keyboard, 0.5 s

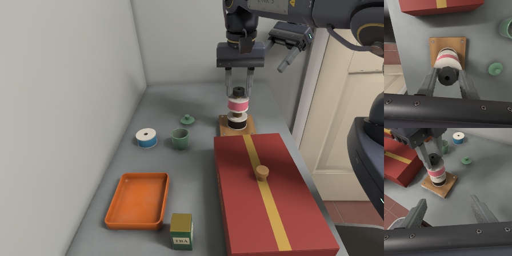R 211 258 664, -63 67 -39, -52 0 85, 78. L 105 288 559, 1 100 0, -99 1 16, 39. Base. Camera 415, -4 58 81, 100 6 0

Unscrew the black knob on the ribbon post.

L> e60
